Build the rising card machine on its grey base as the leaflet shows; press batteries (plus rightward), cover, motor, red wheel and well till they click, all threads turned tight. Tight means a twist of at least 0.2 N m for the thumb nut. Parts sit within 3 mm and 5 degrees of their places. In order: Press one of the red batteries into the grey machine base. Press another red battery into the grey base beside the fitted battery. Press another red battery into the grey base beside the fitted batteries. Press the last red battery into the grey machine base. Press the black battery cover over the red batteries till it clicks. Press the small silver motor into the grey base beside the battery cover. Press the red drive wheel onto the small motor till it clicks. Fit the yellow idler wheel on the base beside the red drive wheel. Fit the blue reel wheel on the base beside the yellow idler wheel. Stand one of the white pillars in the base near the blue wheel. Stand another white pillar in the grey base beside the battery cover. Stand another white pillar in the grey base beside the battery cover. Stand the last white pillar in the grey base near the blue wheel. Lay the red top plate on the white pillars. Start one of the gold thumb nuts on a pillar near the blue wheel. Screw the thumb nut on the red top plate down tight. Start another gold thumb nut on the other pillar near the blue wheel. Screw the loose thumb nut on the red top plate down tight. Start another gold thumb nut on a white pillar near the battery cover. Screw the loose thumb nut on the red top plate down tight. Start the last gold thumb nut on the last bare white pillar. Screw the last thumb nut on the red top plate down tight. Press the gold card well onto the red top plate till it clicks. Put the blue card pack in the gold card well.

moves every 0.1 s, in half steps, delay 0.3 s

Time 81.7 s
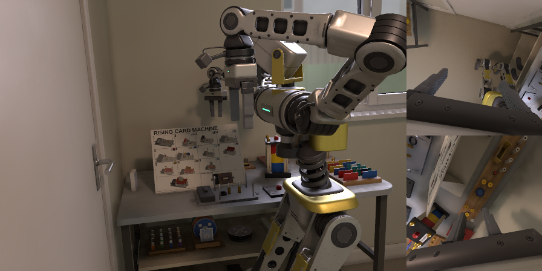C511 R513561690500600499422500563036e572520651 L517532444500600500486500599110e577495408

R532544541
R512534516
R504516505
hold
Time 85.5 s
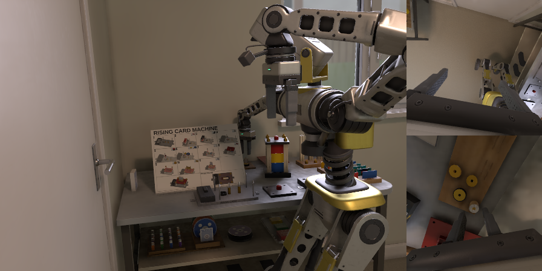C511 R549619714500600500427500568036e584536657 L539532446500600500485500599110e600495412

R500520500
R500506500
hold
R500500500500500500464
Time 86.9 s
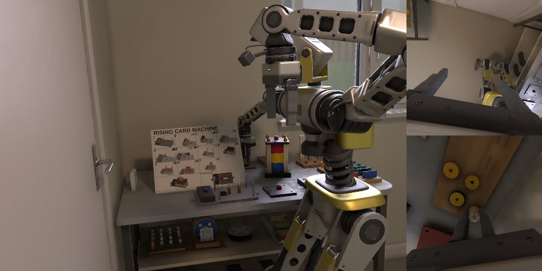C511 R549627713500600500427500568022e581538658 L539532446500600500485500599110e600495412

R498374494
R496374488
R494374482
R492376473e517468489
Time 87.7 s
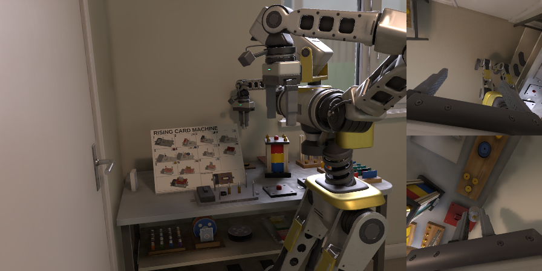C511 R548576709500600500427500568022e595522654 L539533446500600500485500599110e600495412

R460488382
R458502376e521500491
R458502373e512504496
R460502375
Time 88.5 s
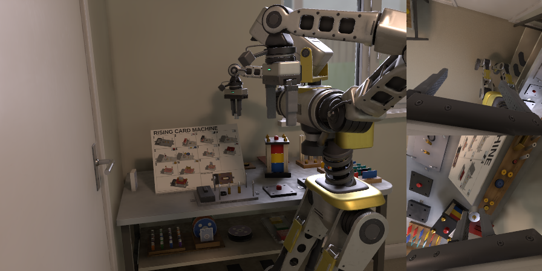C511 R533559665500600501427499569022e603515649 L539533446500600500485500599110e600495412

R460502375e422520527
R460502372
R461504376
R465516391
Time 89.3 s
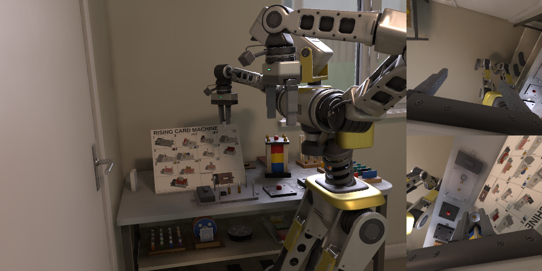C511 R516560612500600501427499569022e569525657 L539533446500600500485500599110e600495412

R490622467
R491626479
R495628486
R497624492
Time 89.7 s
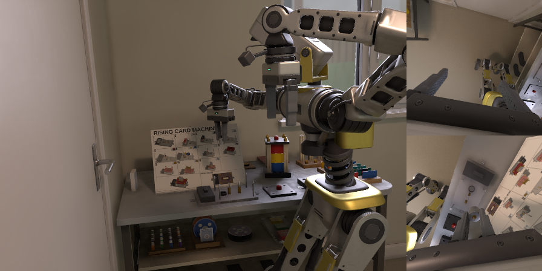C511 R512578598500600500428500569022e553541655 L539532446500600500485500599110e600495412

R500618497
R500602500
R500576500
R500546500
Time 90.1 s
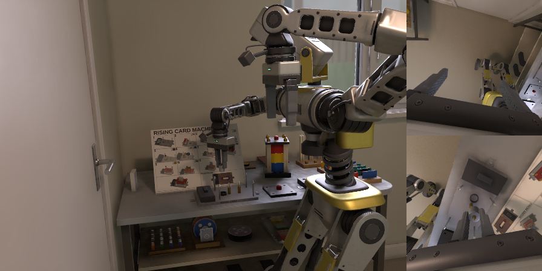C511 R511605594500600500428500569021e552549653 L539532446500600500485500599110e600495412

R501518502500498500500
hold
hold
R500500500
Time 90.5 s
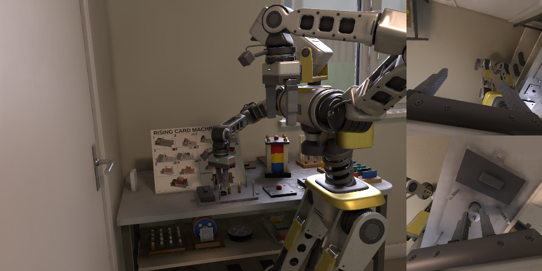C511 R511623594500600500427500569022e552555652 L539532446500600500485500599110e600495412

R500504500
R500512500
R500518500
R500520500
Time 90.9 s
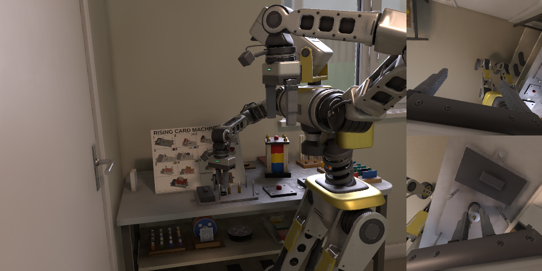C511 R511623594500600500427500568022e552555652 L539532446500600500485500599110e600495412

R500522500
R500524500
R500522500
R499522498
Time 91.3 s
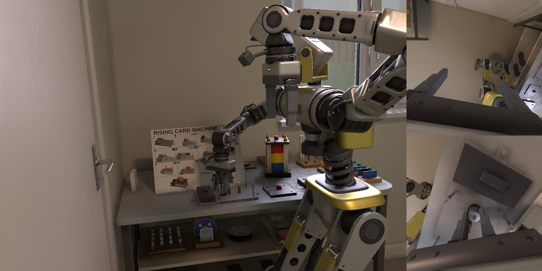C511 R511627594500600500427500568022e552557651 L539532446500600500485500599110e600495412

hold
hold
R500518500
R500514500
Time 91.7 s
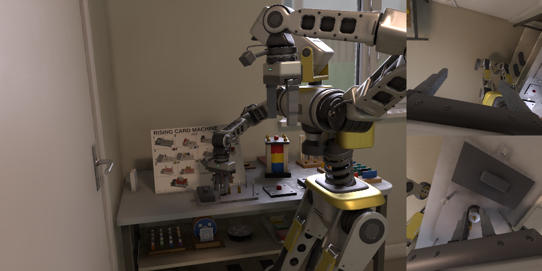C511 R511628594500600500427500568023e552558651 L540533446500600500485500599110e600495412

R500502500
R500496500
hold
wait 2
R500496500500500500510
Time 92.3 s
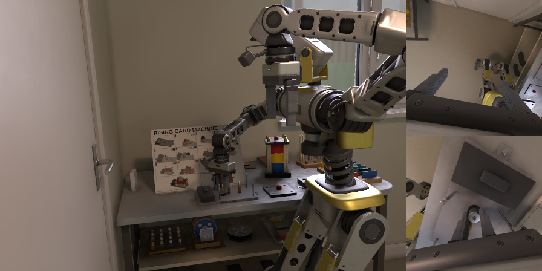C511 R511628594500600500427500568022e552557651 L539533446500600500485500599110e600495412

R500496500500500500508
hold
hold
R500498500
R500478500
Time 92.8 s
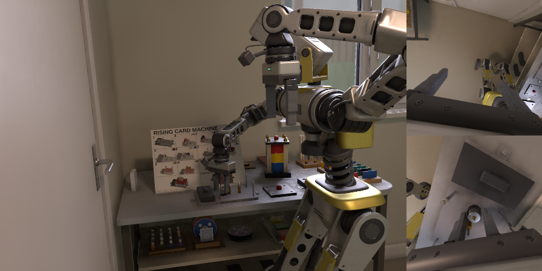C511 R511628594500600500427500568030e552557651 L539532446500600500485500599110e600495412

R500452500500502500500
R500420503500504500500
R501394504500506500500
R502378509500508500500
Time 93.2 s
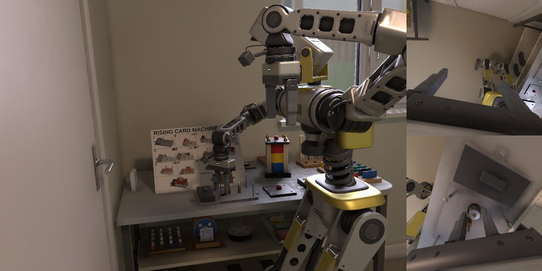C511 R511624594500600500427500568030e552556652 L539532446500600500485500599110e600495412

R503374513500512500500
R504376522499514498500
R506378531500512497500
R508382544502512499500
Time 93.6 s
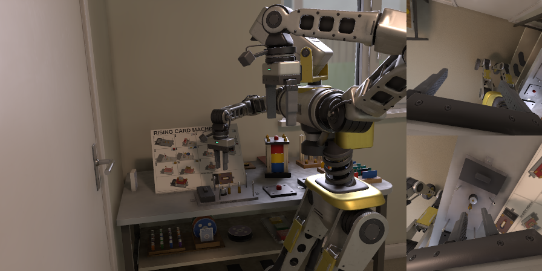C511 R511600596499600500431499572030e553546654 L539532446500600500485500599110e600495412

R511388557500512500500
R515408582499512498500e585414506
R519434601499512498500e608412496
R520464615500514500500
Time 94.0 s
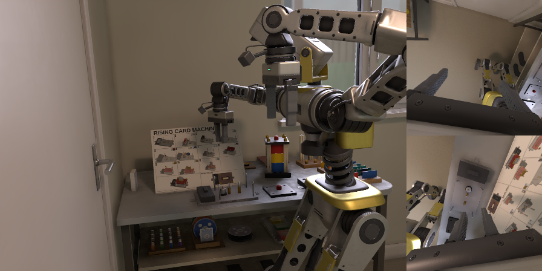C511 R512574604499600500438499579030e558535656 L539533446500600500485500599110e600495412

R522488624502514499500
R524498627502512499500
R524500627500512500500
R524500627501512502500
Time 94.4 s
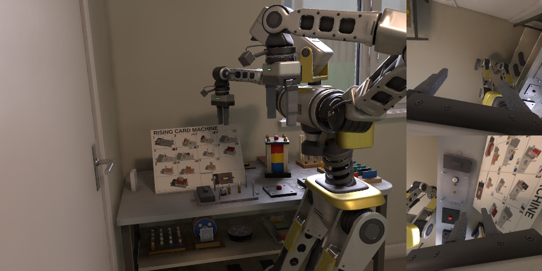C511 R516561627500600500446500584030e580517656 L540533446500600500485500599110e600495412

R523502629503512500500
R522502627502512499500
R522502627502514499500e494510505
R522504627502514499500
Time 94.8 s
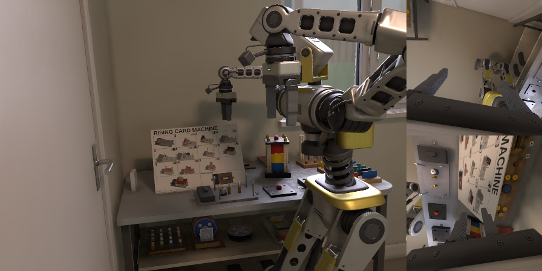C511 R522561654499600499454500589030e594511651 L539532446500600500485500599110e600495412

R522510627502512499500
R522526617502512499500
R518540602503510500500
R511544570503508498500
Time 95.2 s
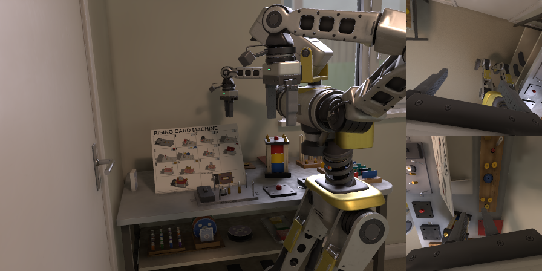C511 R527561682500600499464501593030e593513652 L539532446500600500485500599110e600495412

R504542535503506498500
R499528511
R497510502
hold
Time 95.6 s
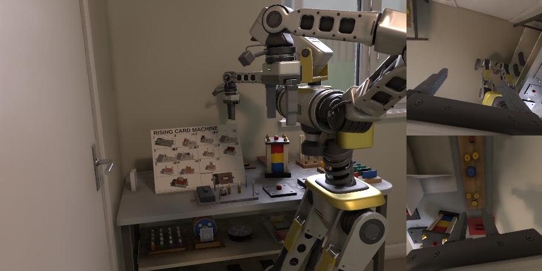C511 R531569701500600499471501596030e586516655 L539532446500600500485500599110e600495412

hold
hold
hold
hold
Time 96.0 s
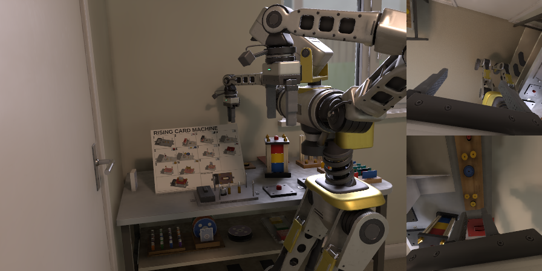C511 R531572702500600500471500596030e585517655 L539532446500600500485500599110e600495412

R497502500
hold
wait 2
B503500500
B512500500
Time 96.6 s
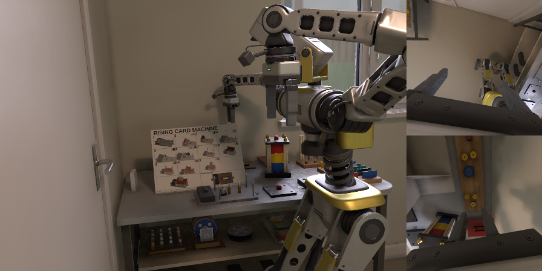C511 R530572702500600500471500596030e585517655 L539532446500600500485500599110e600495412

B525500501
B539500501
B550500501
B556500501
R500500500 B559500501
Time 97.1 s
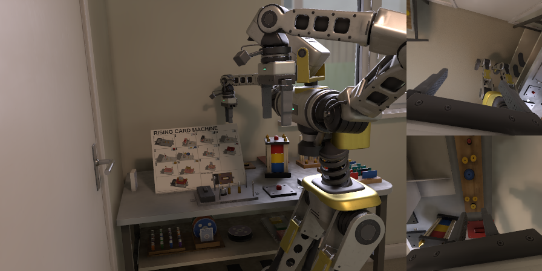C511 R525572701500600500471500596030e580517654 L535532445500600500485500599110e595495411

B559500501
B556500501
B549500501
B539500501
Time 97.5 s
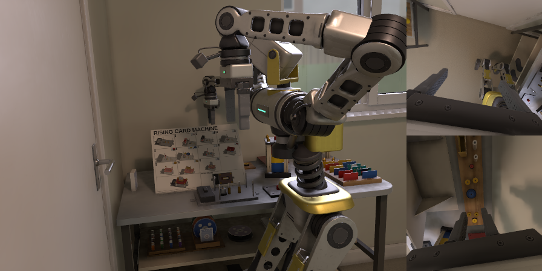C511 R501572697500600500471500596030e556517651 L511532441500600500485500599110e572495407

B526500501
B512500501
hold
hold
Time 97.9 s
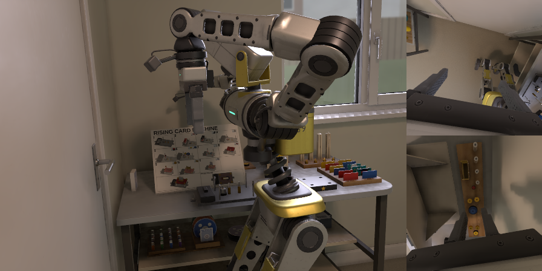C511 R478572694500600500470500595030e534517647 L489533438500600500485500599110e551495404

hold
hold
hold
hold
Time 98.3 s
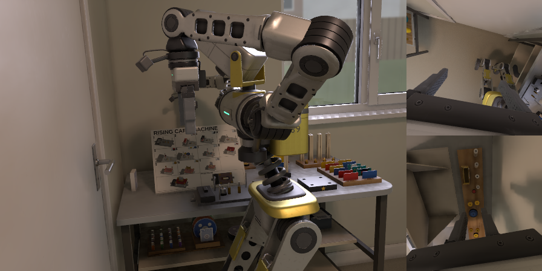C511 R476572693500600500470500595030e531517647 L487532437500600500484500599110e548495404

R500510500
R499528498
R497560500
R497590500
